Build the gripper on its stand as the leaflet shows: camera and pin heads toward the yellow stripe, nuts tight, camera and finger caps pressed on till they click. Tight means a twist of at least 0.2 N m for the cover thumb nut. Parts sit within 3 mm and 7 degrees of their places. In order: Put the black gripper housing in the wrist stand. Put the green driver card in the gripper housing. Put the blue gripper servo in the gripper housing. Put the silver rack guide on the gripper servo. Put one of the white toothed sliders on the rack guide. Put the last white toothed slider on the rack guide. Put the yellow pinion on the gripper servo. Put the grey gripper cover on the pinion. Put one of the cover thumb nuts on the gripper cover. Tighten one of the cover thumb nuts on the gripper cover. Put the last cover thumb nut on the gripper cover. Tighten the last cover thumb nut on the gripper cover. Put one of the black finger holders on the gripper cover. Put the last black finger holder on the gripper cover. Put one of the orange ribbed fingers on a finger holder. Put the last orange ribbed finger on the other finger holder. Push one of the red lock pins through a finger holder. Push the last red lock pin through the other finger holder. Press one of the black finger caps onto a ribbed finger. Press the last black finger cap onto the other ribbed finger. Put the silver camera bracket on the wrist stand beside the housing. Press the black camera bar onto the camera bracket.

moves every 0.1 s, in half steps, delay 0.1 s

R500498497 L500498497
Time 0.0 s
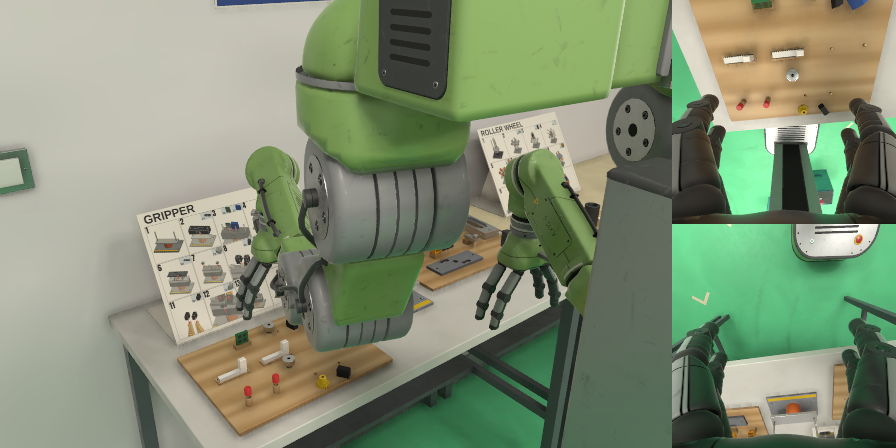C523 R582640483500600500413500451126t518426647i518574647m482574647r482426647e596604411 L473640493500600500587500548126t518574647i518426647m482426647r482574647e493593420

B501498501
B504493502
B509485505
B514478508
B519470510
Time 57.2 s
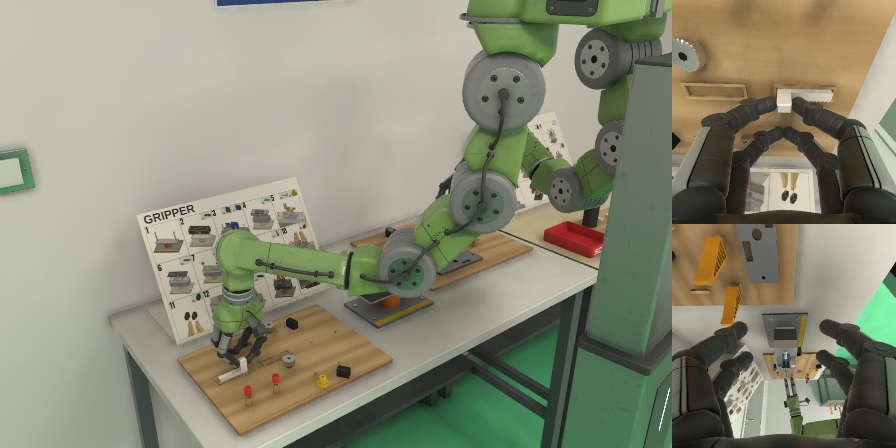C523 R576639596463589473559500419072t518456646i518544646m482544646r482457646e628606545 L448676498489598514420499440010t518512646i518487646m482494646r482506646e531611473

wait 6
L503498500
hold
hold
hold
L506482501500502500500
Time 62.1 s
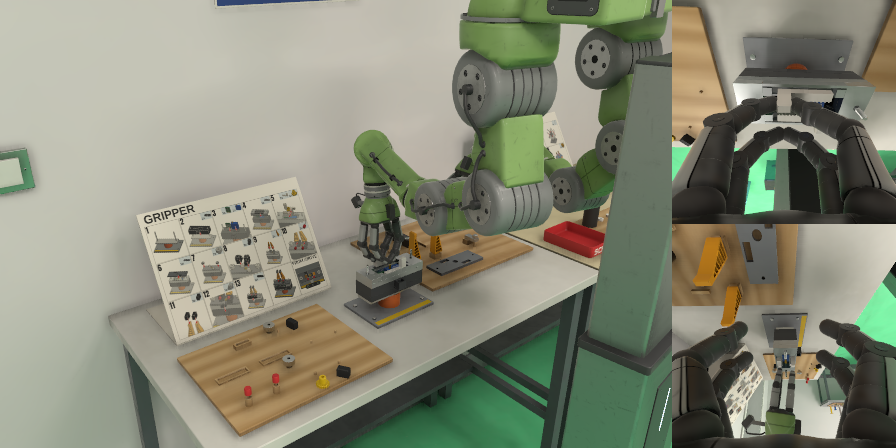C523 R576639596463589473559500419072t518456646i518544646m482544646r482457646e628606545 L526653560508599489580499560008t518512646i518487646m482495646r482505645e550596495

L499512498
L499510498
hold
hold
Lt500487494i500520491m500518490r500482490
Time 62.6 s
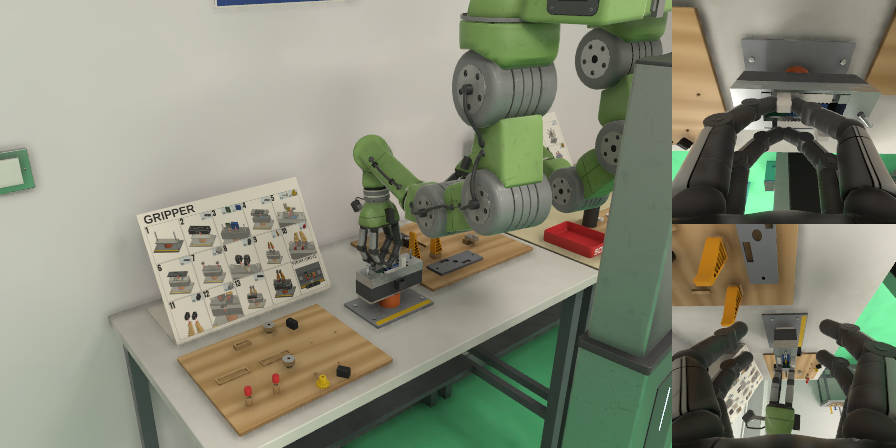C523 R576639596463589473559500419072t518456646i518544646m482544646r482457646e628606545 L526655560508599490580499560008t518512646i518487646m482495646r482505645e550596495

Lt500494498i500509497m500508496r500491496
L499500498t500501500i500500501m500499500r500500501
Li500499500r500501500
L500500497t500501500i500498500m500499500r500502500
L500496497t500502499i500498499m500499499r500502499
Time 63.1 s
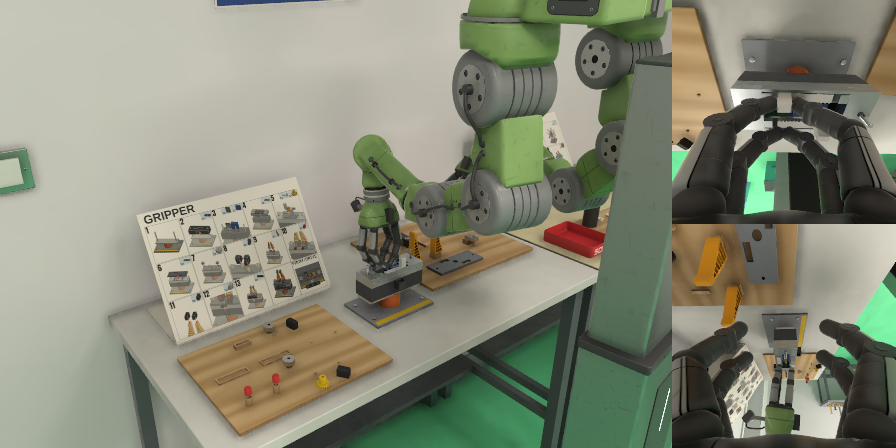C523 R576640596463589473559500419072t518456646i518544646m482544646r482457646e628606545 L526655560508599490580499560012t518514646i518486646m482492646r482507646e550596495

L500478497t500504500i500496500m500497500r500504500
L498460494t500510500i500491500m500486500r500514500
L489452478500496500500t500508501r500514501
L474460457499492498500t500504500i500496500
L454478427498486497500m500495500
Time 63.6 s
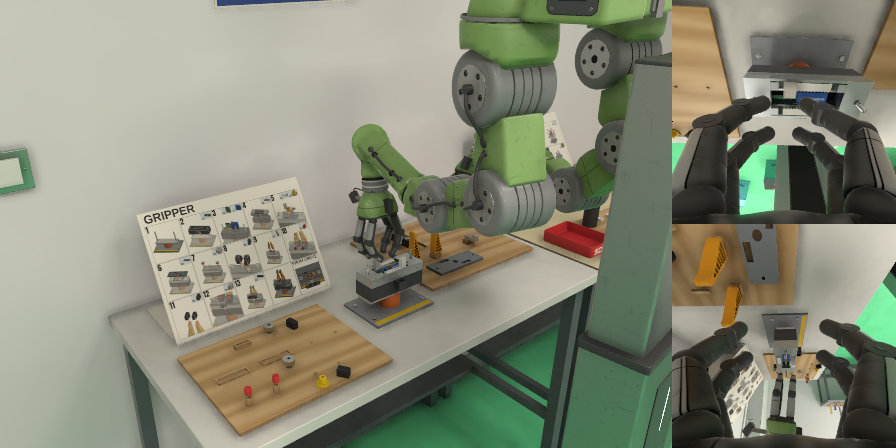C523 R576640596463589473559500419072t518456646i518544646m482544646r482457646e628606545 L523646556509599490579499562030t518523646i518477646m482480646r482521646e549593492

L436496403498482497500
L427510387496480495500r500501500
L424520384496478495500t500500501m500499501
L426528380495476496500
L431534379495474496500
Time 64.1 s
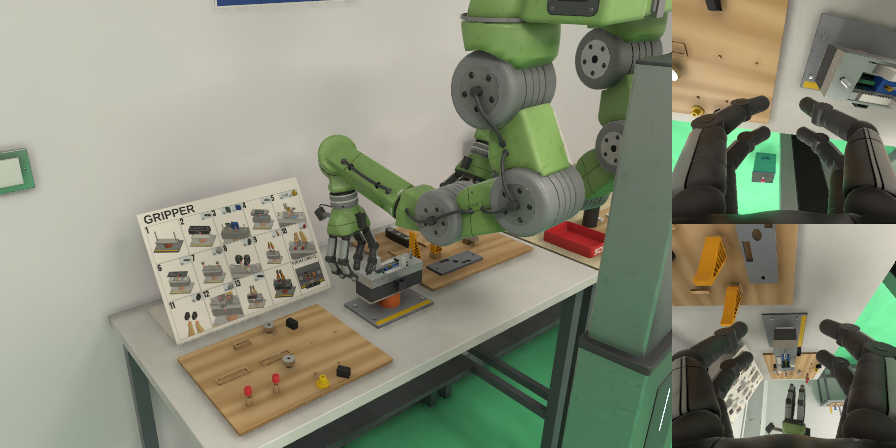C523 R576639596463589473559500419072t518456646i518544646m482544646r482457646e628606545 L505649529515598491566497575029t518523647i518477646m482477647r482522647e549593479

L440538378495474496500
L451544376495476496500
L469552373492478496500
L483558375493478498500
L498560388493480498500
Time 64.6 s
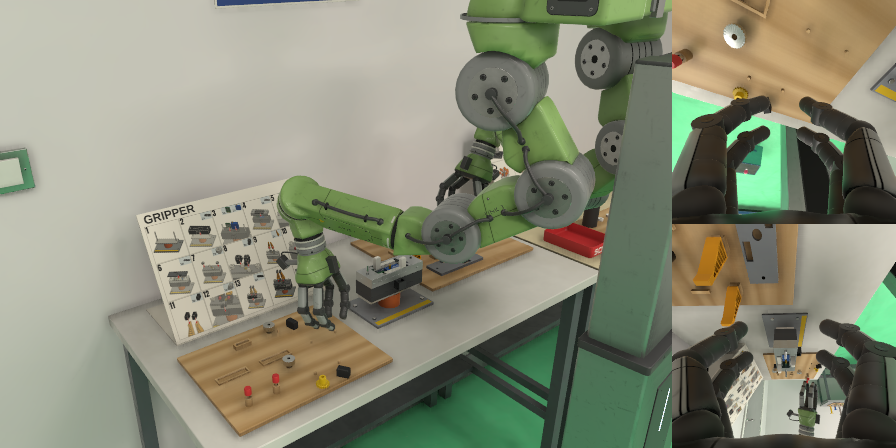C523 R576639596463589473559500419072t518456646i518544646m482544646r482457646e628606545 L494661498521597491548498588029t518523647i518477646m482477647r482522647e551597471

L506558405494484499500
L508550434494490499500
L505540461497494500500
L502522483
L501508494
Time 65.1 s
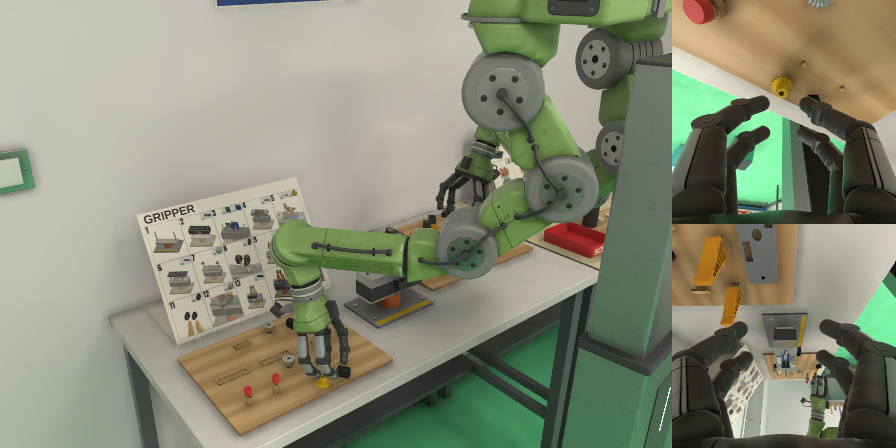C523 R576639596463589473559500419072t518456646i518544646m482544646r482457646e628606545 L495672483524597490540499592029t518523647i518477646m482477647r482522647e554601468

hold
hold
hold
hold
L500510497500498500500t500499500m500501500r500499500
L502522496t500494498i500506498m500508497r500493498
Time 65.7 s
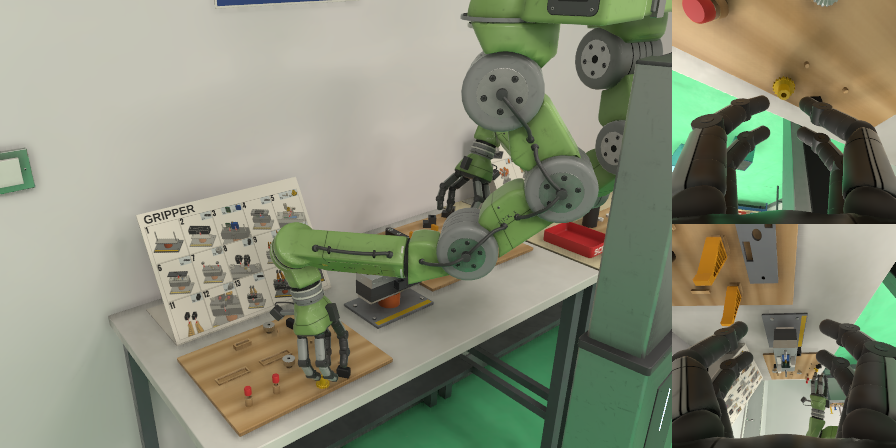C523 R576639596463589473559500419072t518456646i518544646m482544646r482457646e628606545 L495673483523597490540500592029t518522647i518477646m482477647r482522647e554601468

L502526496t500497500i500501500m500503500r500498500
L500520497t500497499i500503500m500504499r500496499
L502510499t500492498i500510497m500511497r500489497
Lt500499500i500500501m500501500r500499500
Lt500502501i500499501m500497501r500503501
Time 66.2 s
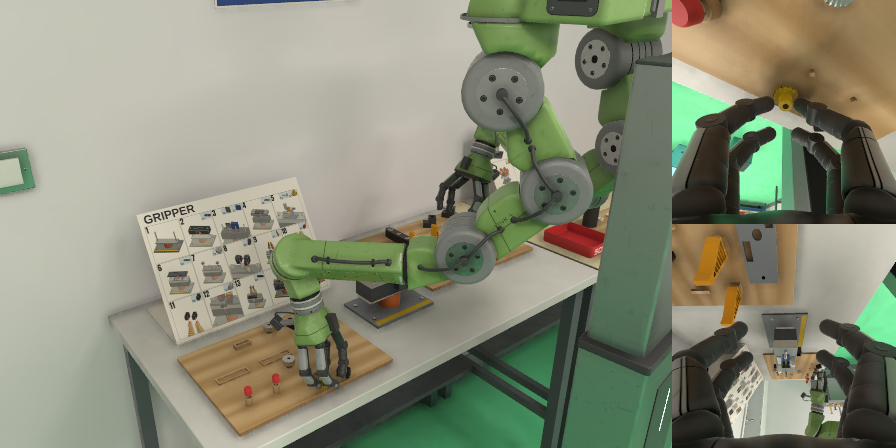C523 R576639596463589473559500419072t518456646i518544646m482544646r482457646e628606545 L495678482524597490540500592013t518514645i518485645m482487644r482513644e553603468

Li500496502r500506502
Lt500499501i500501501m500501501r500499501
Lt500496501i500504501
Lt500495500i500505500m500504500r500496500
Lt500494500i500506500m500505500r500495500
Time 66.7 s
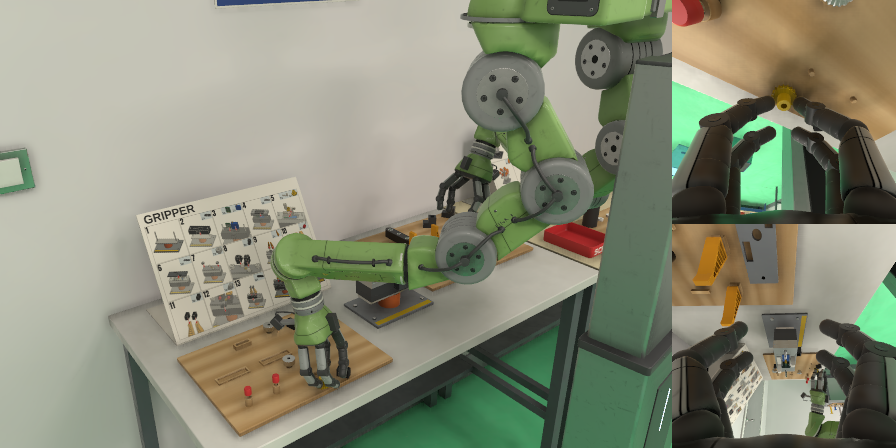C523 R576639596463589473559500419072t518456646i518544646m482544646r482457646e628606545 L495677482524597490540500592014t518514647i518485647m482485646r482515646e553603468

Lt500494499i500506499
Lt500499499i500501499m500504500r500495500
Lt500500499m500505500r500495500
Li500501499m500505500r500495500
Li500501500m500505500r500495500
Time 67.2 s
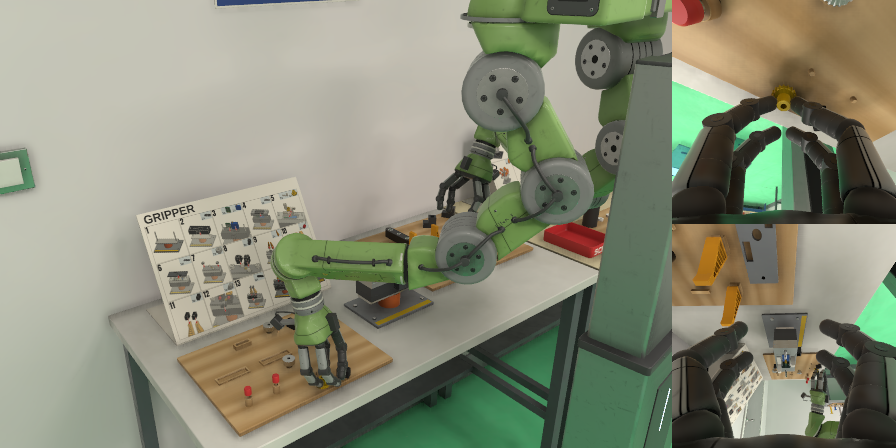C523 R576639596463589473559500419072t518456646i518544646m482544646r482457646e628606545 L495677482524597490540500592011t518513647i518486647m482491647r482508647e553603468

Lm500501500r500499500
Lt500494498i500509497m500507497r500493497
Lt500489495i500516493m500514492r500486492
Lt500486494i500520491m500518490r500482490
hold
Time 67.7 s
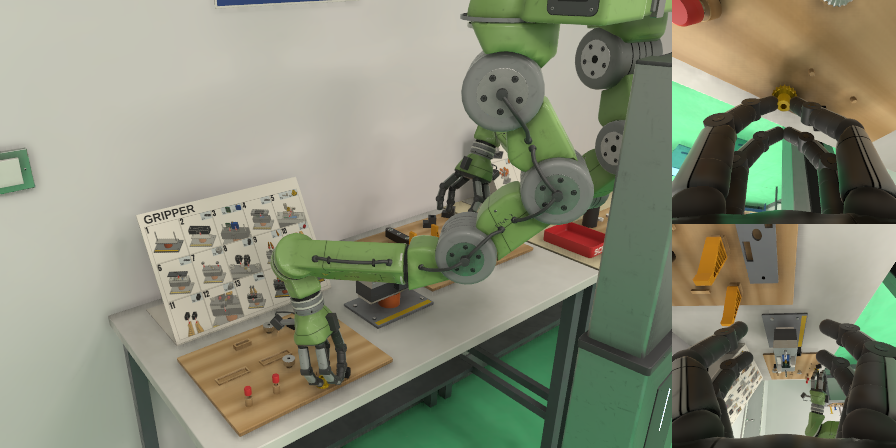C523 R576639596463589473559500419072t518456646i518544646m482544646r482457646e628606545 L495677482524597490540500592008t518511646i518487646m482495645r482505645e553603468

Lm500517491r500483491
hold
hold
L502480503500502500500
L501458512
L500436533500508500500
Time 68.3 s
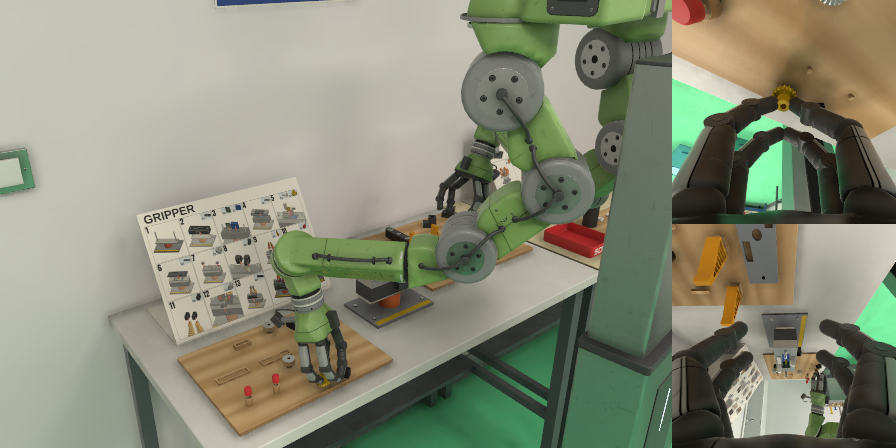C523 R576639596463589473559500419072t518456646i518544646m482544646r482457646e628606545 L495674484523597490540500591008t518511646i518487646m482495645r482505645e554601468

L501424557500512500500
L503414583500516500500
L506410601500520500500
L521418610502522499500
L536430616502522499500
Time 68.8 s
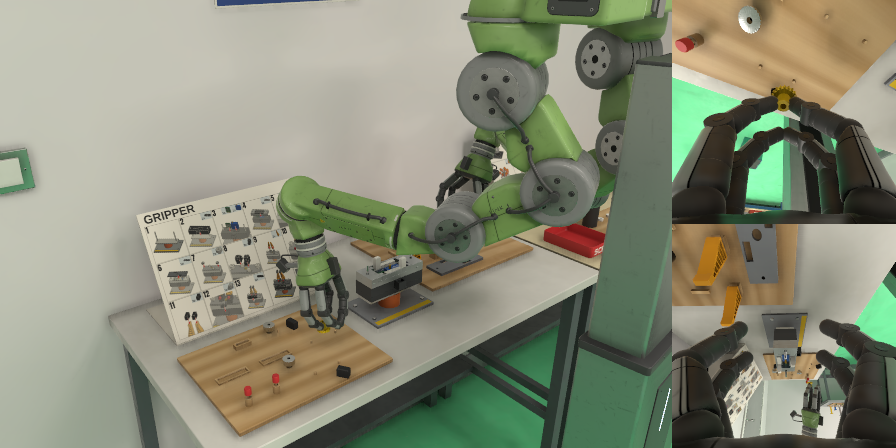C523 R576640596463589473559500419072t518456646i518544646m482544646r482457646e628606545 L497653505521597487554500584007t518511646i518487646m482495645r482505645e550593473

L554446617502524499500
L567460618502524499500
L577474617502524499500
L583484615502522499500
L587492615503522498500
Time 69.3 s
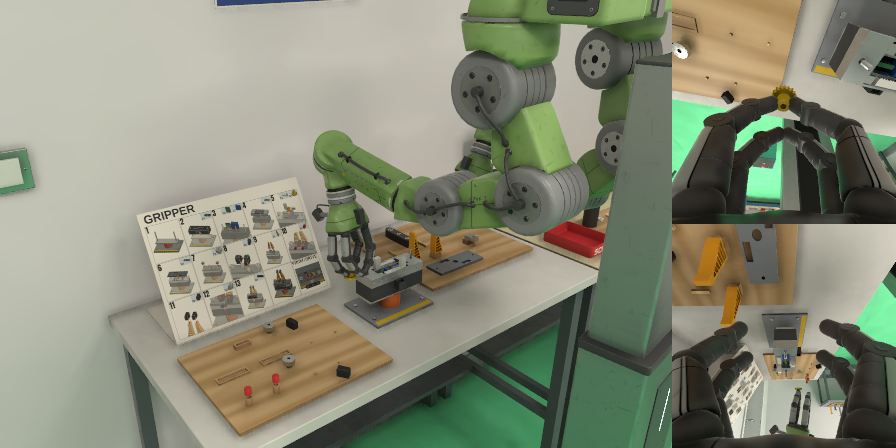C523 R576639596463589473559500419072t518456646i518544646m482544646r482457646e628606545 L514644535517597482570501571007t518511646i518487646m482495645r482505645e548588484

L586500610503522498500e500492563
L579510601502518499500e503488563
L566520583502514499500e504494558
L544530554503510498500
L525534529503506498500
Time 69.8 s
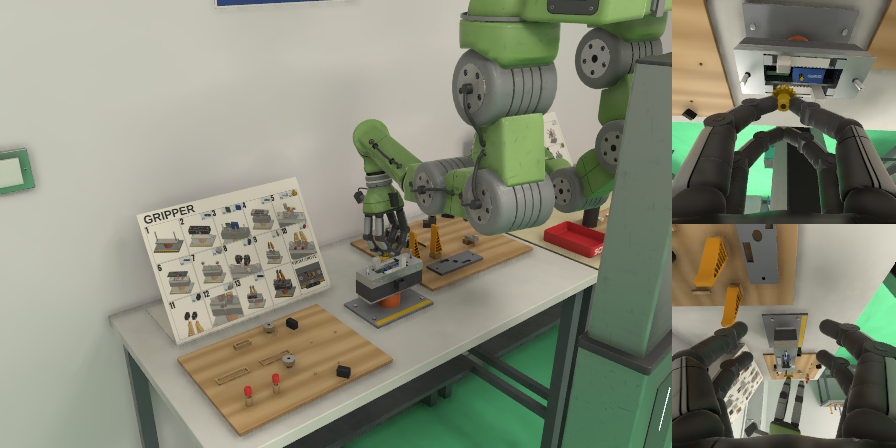C523 R576640597463589473559500419072t518456646i518544646m482544646r482457646e628606545 L532647558515597479580500560007t518511646i518487646m482495645r482505645e549587498

L510524510
hold
hold
hold
L500500497
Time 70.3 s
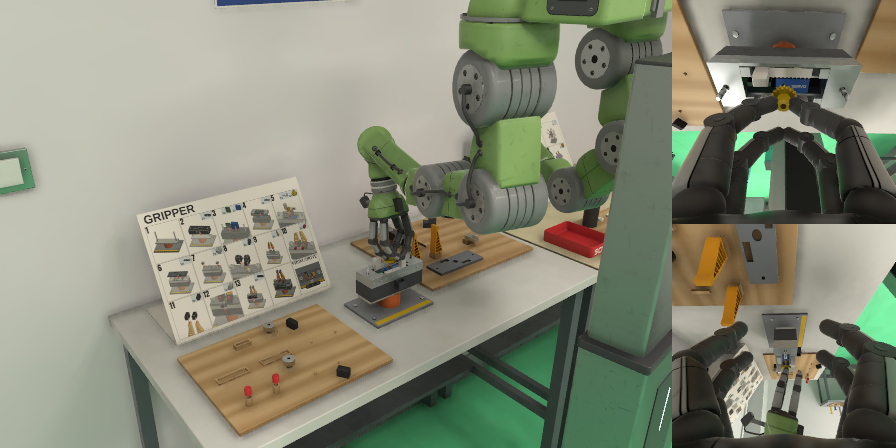C523 R576639596463589473559500419072t518456646i518544646m482544646r482457646e628606545 L533650559516597480581499559007t518511646i518487646m482495645r482505645e549589499

L500504497501500504500i500520491
L502508499500500507500
L503510498500500507500
L502512499
L500512497
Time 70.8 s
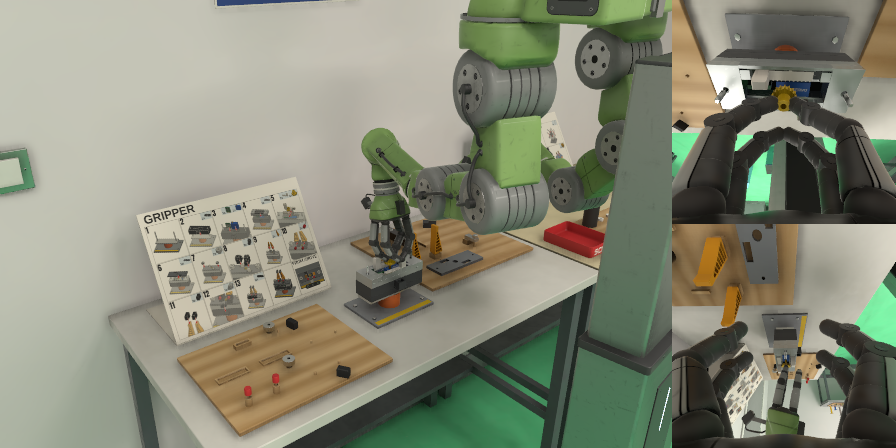C523 R576639596463589473559500419072t518456646i518544646m482544646r482457646e628606545 L533652560512597480581502559007t518511646i518488646m482495645r482505645e550590499

L500510497
L500510497
L500512497
hold
L500502497
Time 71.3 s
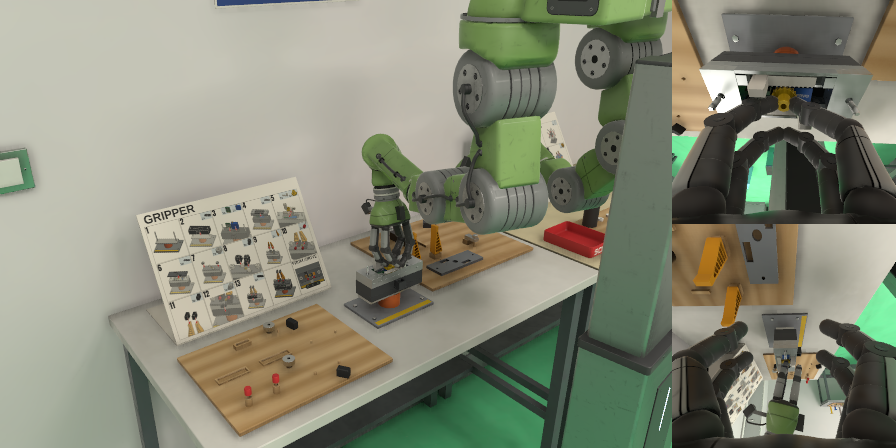C523 R576640596463589473559500419072t518456646i518544646m482544646r482457646e628606545 L533655560512597480581502559007t518511646i518488646m482495645r482505645e550592499

hold
hold
R511506517504500495500t500502500i500498500m500498500r500502500 Lt500489496i500517493m500515493r500485493
R522516539507500490500t500504500i500495500m500495500r500505500 L500498497t500496498i500507497m500506497r500494497
R533534563513500480500t500511500i500485499m500485499r500515499 Lt500500499i500499500m500499500r500501500
R538552577519500473500t500503500i500495500m500496500r500504500 Lt500501500
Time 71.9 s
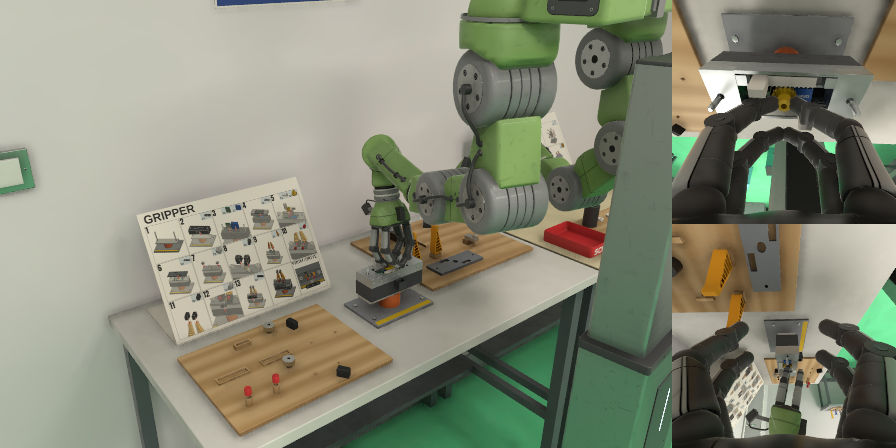C523 R579642602467591476559500419066t518459646i518541646m482541646r482460646e627605549 L533655559512597480581502559009t518512646i518487646m482494646r482506646e550592498

R534578567524502469500t500498500i500503500m500503500r500497500 L499498498t500501500i500498500m500499500r500501500
R525596546526502468500i500507501 L499494498t500502500i500498500m500498500r500502500
R513606523525502471500 L499478496t500504500i500496500m500495500r500505500
R504604509523502475500 L496460491501494502500t500510500i500490500m500486500r500514500
R500584500518500481500 L481448475504472505500t500515500i500486500m500481501r500519501
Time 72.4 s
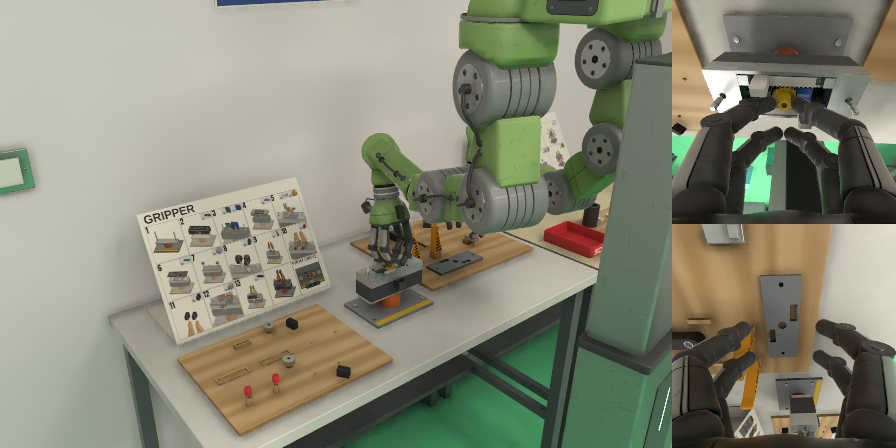C523 R586665616493599493558499419065t518459646i518541647m482541646r482460646e625612550 L533652559512597481580502559017t518516646i518483647m482490646r482510646e550590498

R500558497512500489500 L462444456505446506500t500517500i500483500m500479501r500521501
R499528496 L442450436505420506500t500516500i500483500m500481500r500519500
R499510496 L427460425506404505500t500509500i500490500
R499500498503500500500 L421474417508396504500m500493500r500507500
L420486415506392501500i500499500
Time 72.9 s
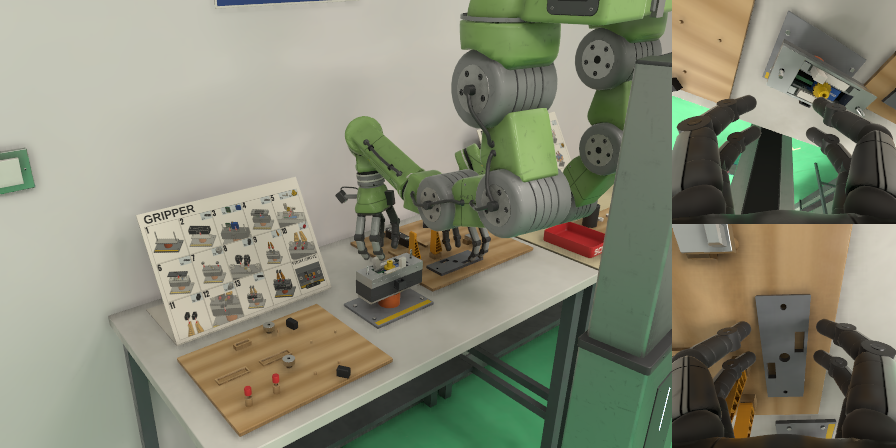C523 R586676616500600499558500419066t518459646i518541647m482541646r482459646e625614549 L520640546514599495532500595059t518538647i518462647m482464646r482536646e550592483

R500498497 L421494417504392495500
L421500417503394490500
L424502417504402489500
L429504423503414488500
L444504440502436489500
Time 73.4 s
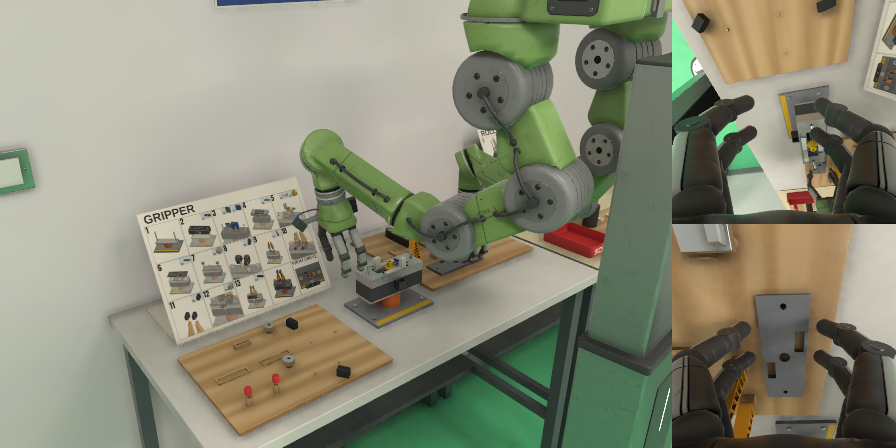C523 R586676616500600500558500419066t518459646i518541647m482541646r482459646e625614549 L500639526517597515445497583060t518538646i518462647m482462647r482538647e550598473

L460502457500458493500
L479502476499478498500
hold
L500500497500500500500
hold
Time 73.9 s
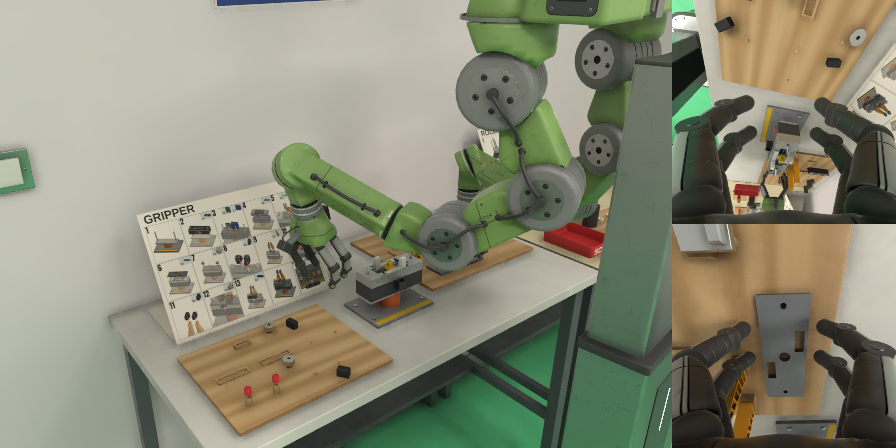C523 R586676616500600500558500419066t518459646i518541647m482541646r482459646e625614548 L492640519517597520424499565060t518538646i518462647m482462647r482538647e548599473

L502498499
R502500499
R502510499
R502520499
R502524499
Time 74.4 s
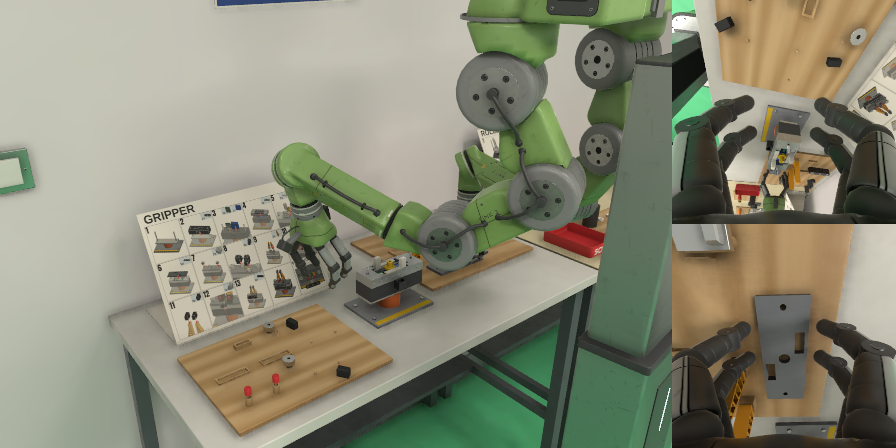C523 R586678616500600500558500419066t518459646i518541647m482541646r482459646e625614549 L492640519517596520425500566060t518538646i518462647m482462647r482538647e548599473

R500520500
hold
R500502497502500499500
hold
hold
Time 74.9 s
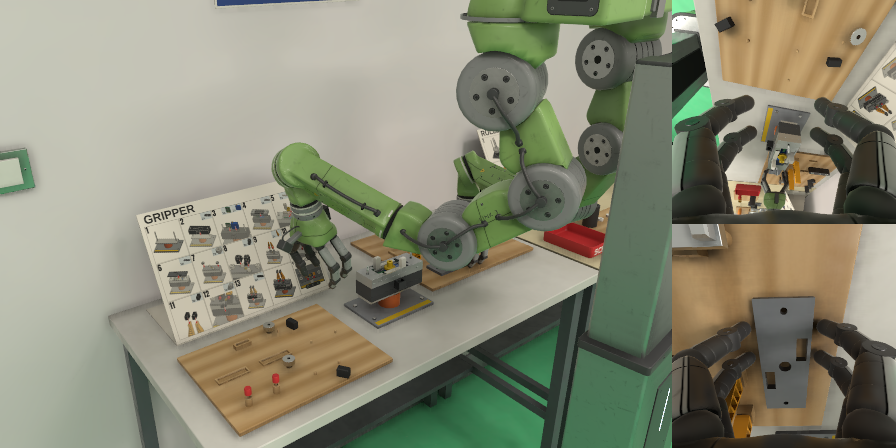C523 R586680616501600500558500419066t518459646i518541646m482541646r482459646e624615549 L492640519517596520425500566060t518538646i518462647m482462647r482538647e548599473

R503504498t500503500i500497500m500497500r500503500
R503506498498502501500t500509500i500492500m500491500r500509500
Rt500512500i500488500m500488500r500512500
Rt500506500i500488500m500489500r500512500
Rt500501500i500498500m500498500r500501500
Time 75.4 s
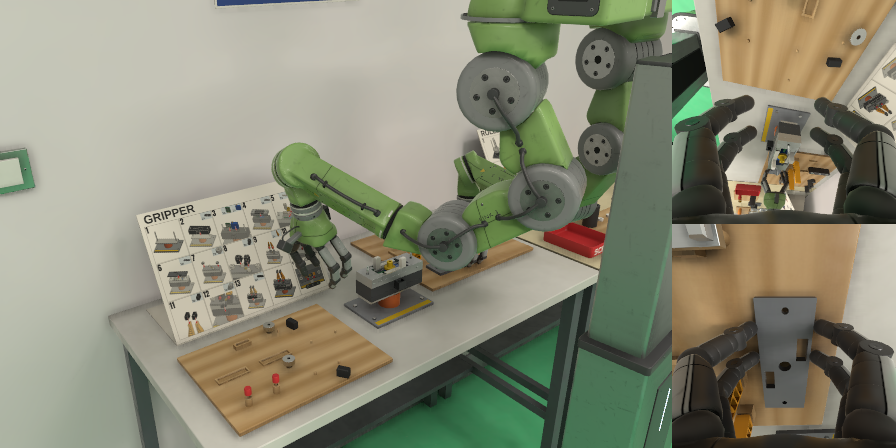C523 R586680616500600500557500418055t518466647i518537647m482536647r482465646e624615549 L492640519517596520425500566060t518538646i518462647m482462647r482538647e548599473

Rt500504499i500494499m500492499r500505499
Rt500508498i500489498m500487497r500509498
Rm500487498
hold
Rt500507499m500488498r500509499
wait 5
R503486498
R502462496
R495424494501498502500
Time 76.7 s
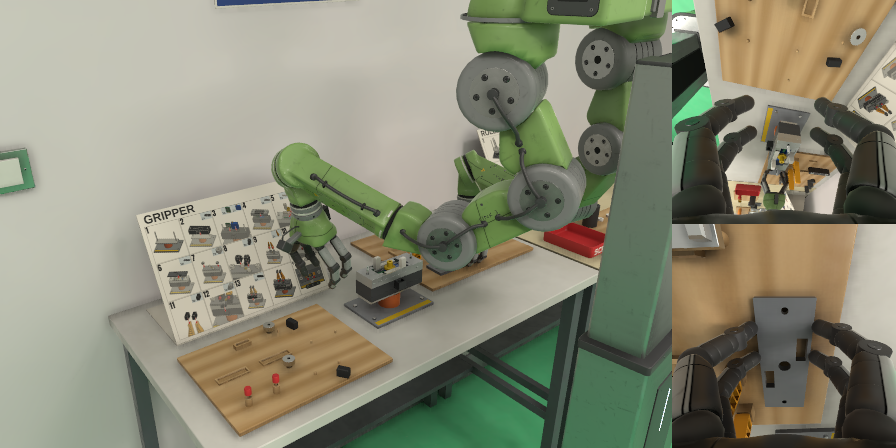C523 R586677616500600500557500418054t519466646i518536646m482535646r482465646e625614549 L492640519517596520425500566060t518538646i518462647m482462647r482538647e548599473

R490398487
R476382475
R464382462
R447390447
R435406434
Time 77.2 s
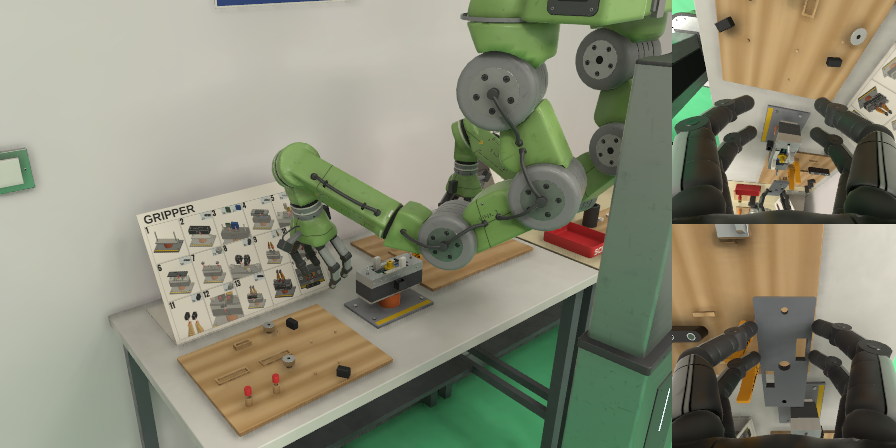C523 R579650608499600501558501419054t519466646i518536646m482535646r482465646e623608548 L492640519517596520425500566060t518538646i518462647m482462647r482538647e548599473

R421428422
R413452413
R407472407
R407488405497498500500
R406502406
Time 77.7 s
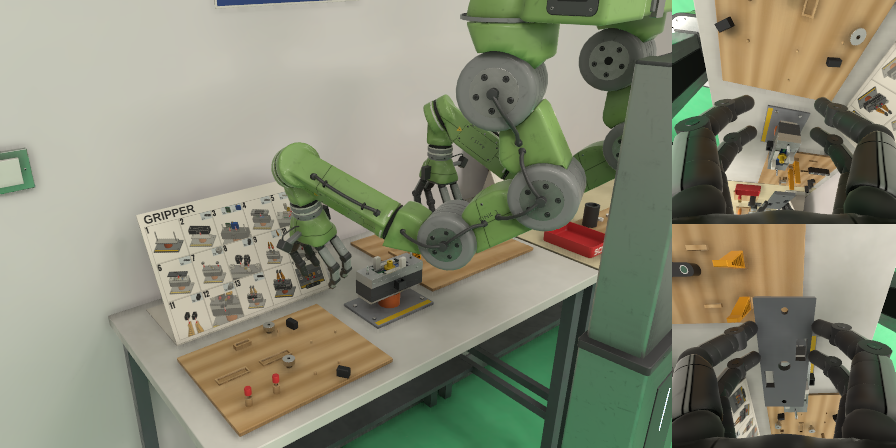C523 R557639587500600501558500419054t519466646i518536646m482535646r482465646e616603546 L492640519517597520425500566060t518538646i518462647m482462647r482538647e548599473

R409514406
R419524416
R434532432
R459536456
R481536479
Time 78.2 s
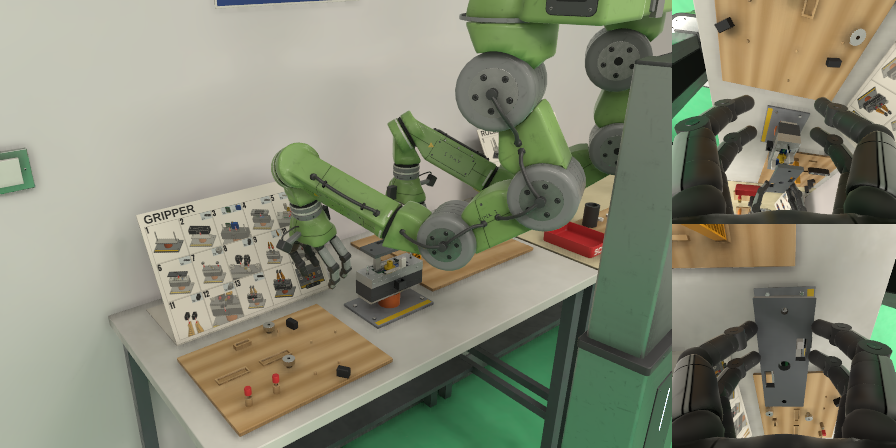C523 R538646569501600500559500419054t519466646i518536646m482535646r482465646e606607544 L492640519517596520425500566060t518538647i518462647m482462647r482538647e548599473

R497522492
hold
R502498499
hold
hold
R502502499500496503500
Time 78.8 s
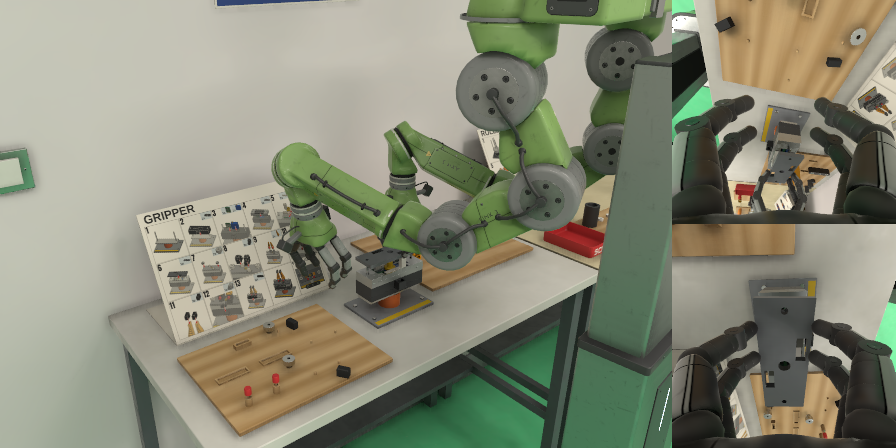C523 R537649568500600500559500419054t519466646i518536646m482535646r482465646e607609543 L492640519517596520425500566060t518538646i518462647m482462647r482538647e548599473

R503508500500494503500
R504510499500494503500
R503510500
R503510500
R503510500
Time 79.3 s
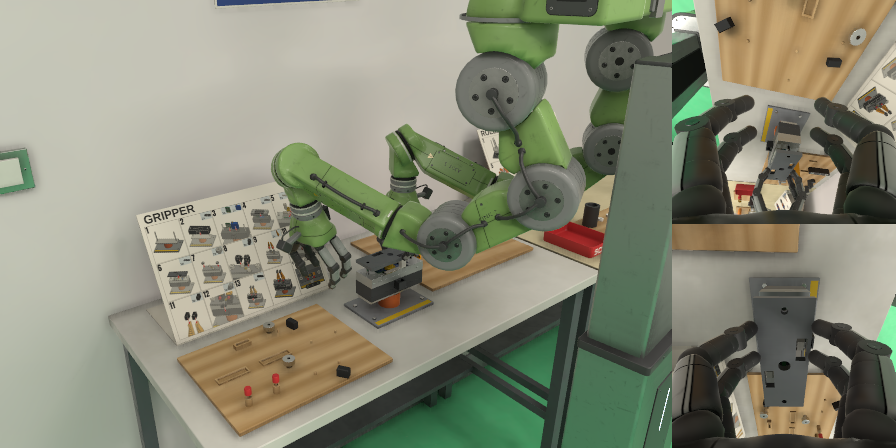C523 R537651568498600500562501421054t519466646i518536646m482535646r482465646e608610543 L492640519517596520425500566060t518538647i518462647m482462647r482538647e548599473

R502510499
R502510499
R503512498
R503512498
R503510500
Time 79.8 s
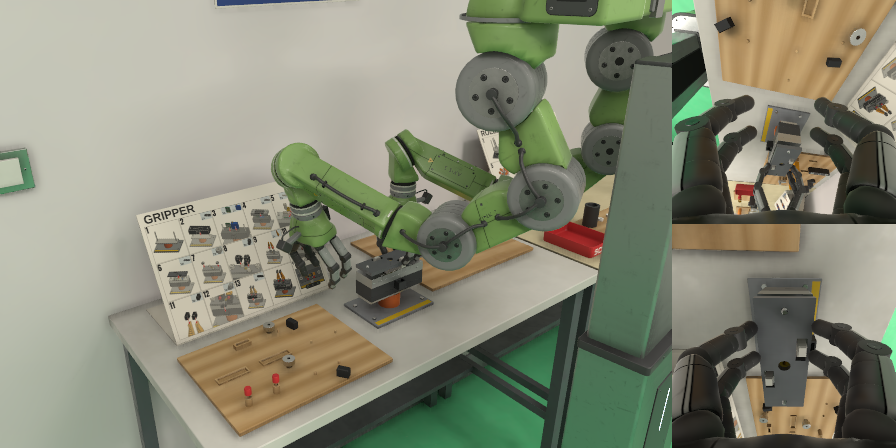C523 R537654568499600499562500421054t519466646i518536646m482535646r482465646e608611543 L492640519517596520425500566060t518538646i518462647m482462647r482538647e548599473

R503510500
hold
R502502499
hold
hold
hold
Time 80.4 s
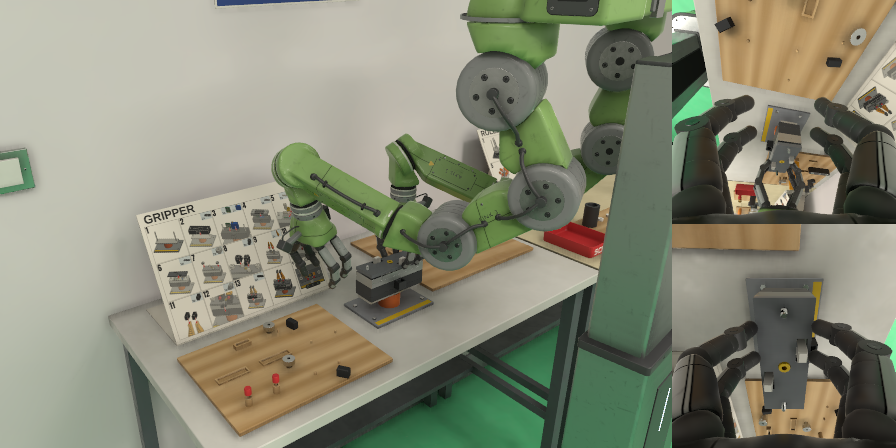C523 R537656568498600500562501421054t519466646i518536646m482535646r482465646e609612543 L492640519517596520425500566060t518538646i518462647m482462647r482538647e548599473

R502496499502500496500
R502492499504500495500
R500496500
R503504500
R503506500
hold
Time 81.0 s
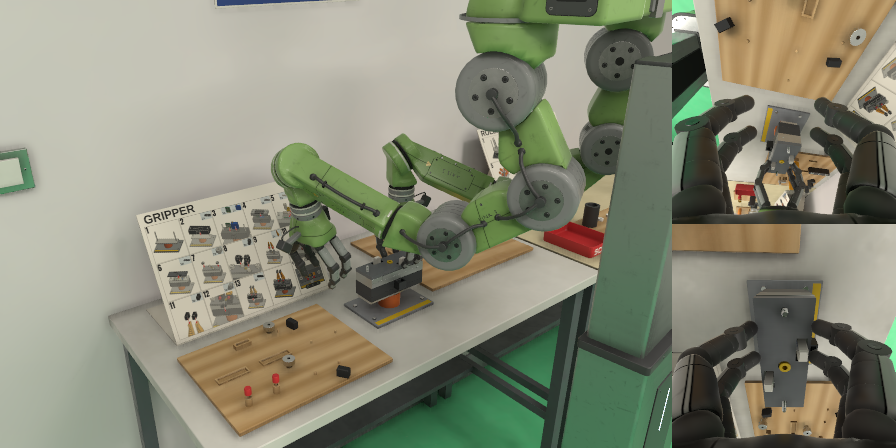C523 R537656568501600501562500421054t519466646i518536646m482534646r482465646e608611543 L492640519517596520425500566060t518538646i518462647m482462647r482538647e548599473

R500500500
R500500497
hold
R505500496
R504498499
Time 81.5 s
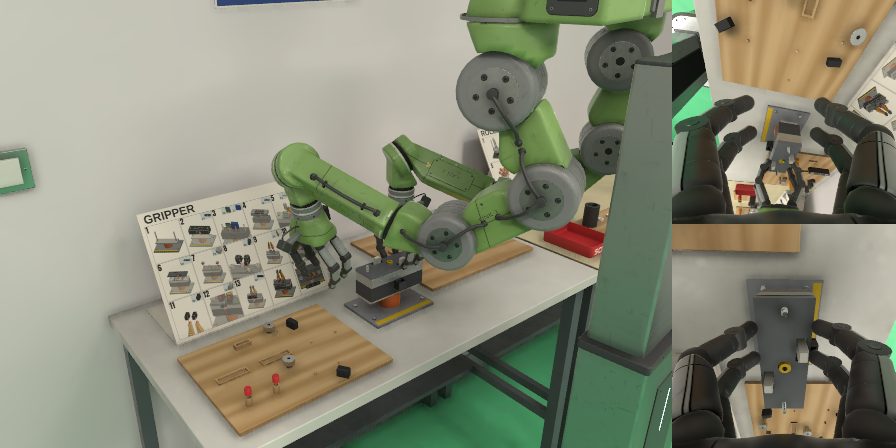C523 R537656567500600501562501421054t519466646i518536646m482534646r482465646e608611543 L492640519517596520425500566060t518538646i518462647m482462647r482538647e548599473

hold
R503500500t500508498i500492499m500490498
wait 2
Rt500506499i500494499m500492499r500507499 L489510506497488500500t500497500i500503500m500503500r500497500
Rt500502500i500498500m500498500r500502500 L474524512496474501500t500495500i500505500m500505500r500495500
Rt500499500i500501500m500501500r500499500 L456542521491452502500t500495500i500505500m500505500r500495500
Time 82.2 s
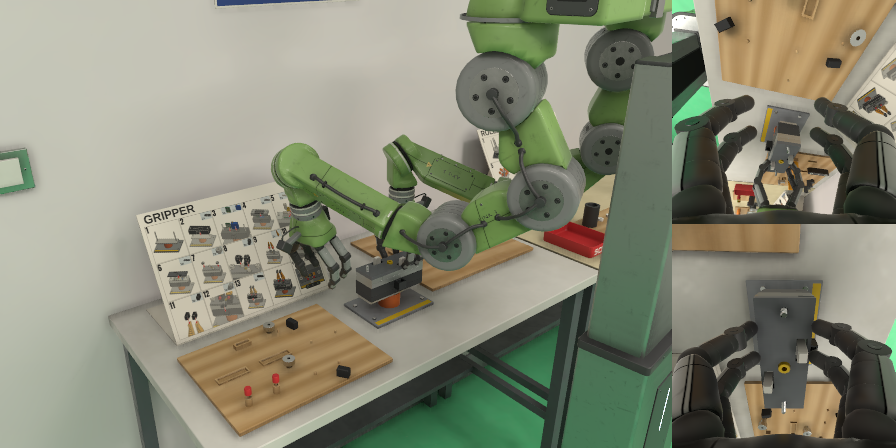C523 R537656568500600501562501421054t519466646i518536646m482535646r482465646e608611543 L490641520516597520421501562057t518536647i518463647m482463647r482537647e546601474

Rt500499500i500501500m500501500r500499500 L441554525491432502500t500495500i500505500m500505500r500495500
Rt500498500i500502500m500502500r500498500 L432562529492418503500t500498500
R502496499t500498500i500503500m500502500r500498500 L427564533494408505500t500493499i500510498m500510498r500490498
R503480500t500493500i500506500m500506500r500494500 L425566534496404505500t500498500i500502500m500503500r500497500
R508464504498500501500t500492500i500506500m500507500r500493500 L429566532499404506500m500499500r500501500
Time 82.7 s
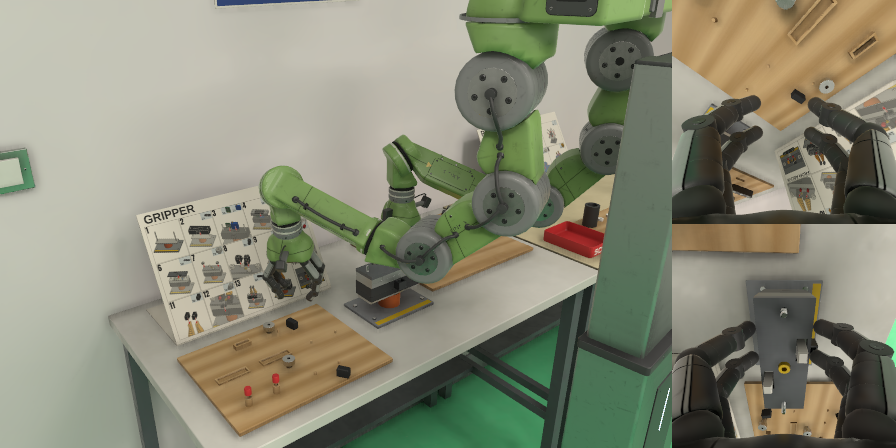C523 R537656567501600501562501421060t519463646i518539646m482537646r482462646e608611543 L473657527503598518400502500040t518529646i518472646m482472646r482528646e538609479

R529462518495500506500t500494500 L436564528502416506500m500497501r500503501
R552466536490500513500 L445556527505430506500t500501500
R577470555485502519500 L463544518504452505500
R594470567481502525500 L480534510504470505500
R600474572478502527500 L492518503
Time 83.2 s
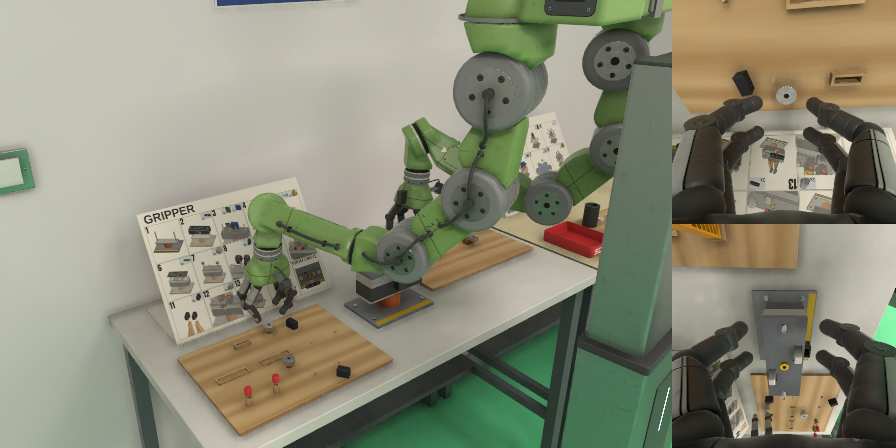C523 R548647576489599493561501421072t519456646i518544646m482544646r482456646e619611543 L459671533490598517417501444043t518530646i518470647m482470647r482530647e532610483

R600474572478502527500 L500506500
R595478569479502526500
R587480565481502525500
R569486551485502517500
R549490535490500510500e507470512 Le500502500
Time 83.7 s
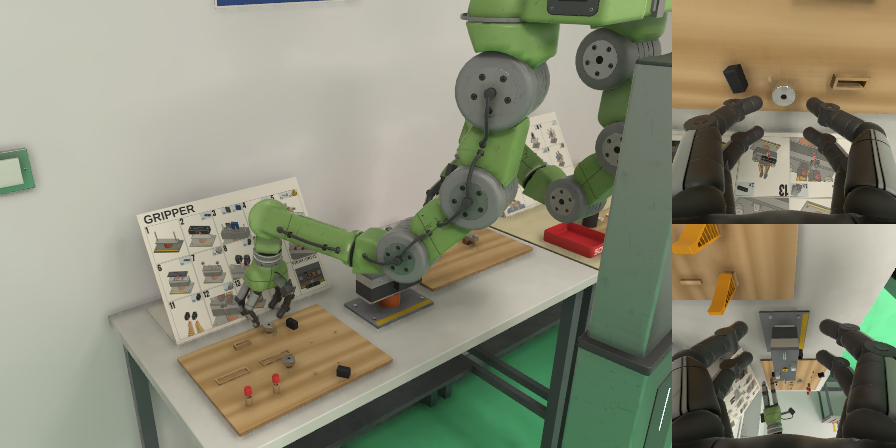C523 R571640593466591476559501419072t519456646i518544646m482544646r482456646e628609544 L458673534488598517419500441043t518530646i518470647m482470647r482530647e532611483

R526494518
hold
hold
hold
hold
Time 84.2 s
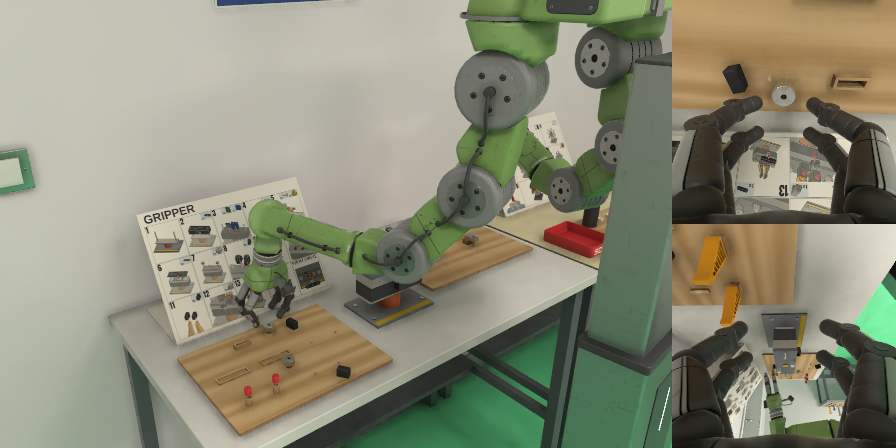C523 R576639596463589473560500420072t519456646i518544646m482544646r482456646e628606545 L458673534488598517419500441043t518530646i518470647m482470647r482530647e532611483

hold
L502510499t500495500i500506500m500506500r500494500
L503522500500498500500t500489500i500511500m500511500r500488500
L503524500t500488500i500512500m500512500r500488500
L502520499t500489500i500512500m500512500r500488500
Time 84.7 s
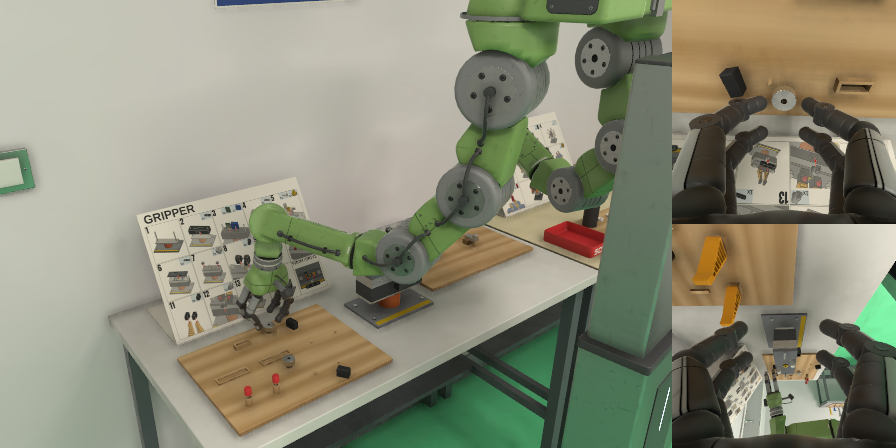C523 R576639596464589473560500420072t519456646i518544646m482544646r482456646e628606545 L458677534488598517420500440025t518520647i518479647m482479647r482521647e532611483

Lt500497499i500505498m500505498r500495498
Lt500494497i500512495m500510496r500490496
Lt500489495i500519492m500514493r500486493
Lt500488495i500519492m500513494r500487494
L502500499t500486495i500520493m500510496r500489496
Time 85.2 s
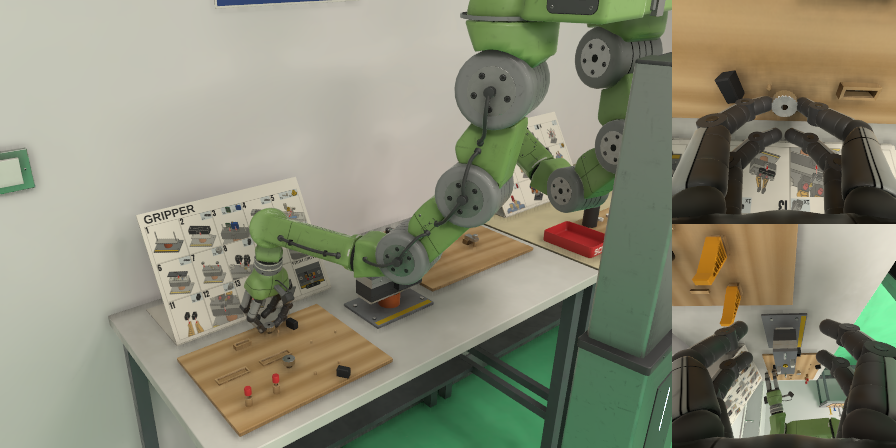C523 R576639596464589473560500420072t519456646i518544646m482544646r482456646e628606545 L458678534488598517420500440020t518518646i518482646m482494642r482506642e532611483

Lr500492497
hold
Li500520492
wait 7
L503478500499498498500
L511452504499490498500
